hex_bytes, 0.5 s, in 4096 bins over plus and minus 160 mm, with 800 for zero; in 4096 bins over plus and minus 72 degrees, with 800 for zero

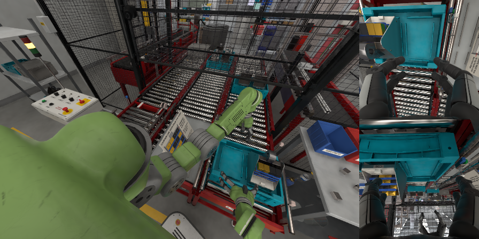R 303 678 199, 31 63 71, -92 0 40, 126, tips 19 -83 142, 18 82 142, -18 83 141, -18 -82 142. L 346 568 425, 12 99 -9, -91 14 40, 59, tips 19 37 147, 18 -37 147, -18 -37 147, -18 36 146. Base. Head 43 46. Camera 895, 0 72 70, 100 0 0

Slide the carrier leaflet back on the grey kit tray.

8057E77FE800800800000800800800800800800800800800800800800823A387AF8687F0806B428007638018008A58018008A47FE80075F800800800800800800
